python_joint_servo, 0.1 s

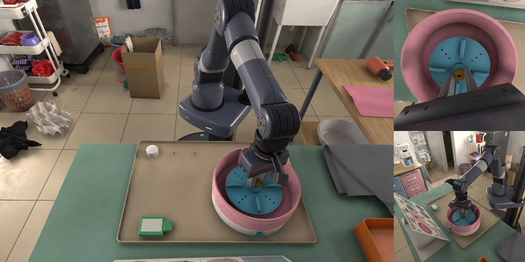R joints -46 42 58 0 80 168, 442 392 96, 0 0 -100, 84 -54 0, 25. Torso joints 422. Base. Camera 835 447 652, -59 -38 -71, -56 83 2
arm.servo_j([-0.797, 0.729, 1.018, 0.001, 1.395, 2.934])
arm.gripper.move(0.025)
torso.move(0.422)
base.move(0.000, 0.000, 0.000)

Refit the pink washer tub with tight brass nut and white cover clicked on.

arm.servo_j([-0.798, 0.731, 1.017, 0.000, 1.395, 2.935])
arm.gripper.move(0.035)
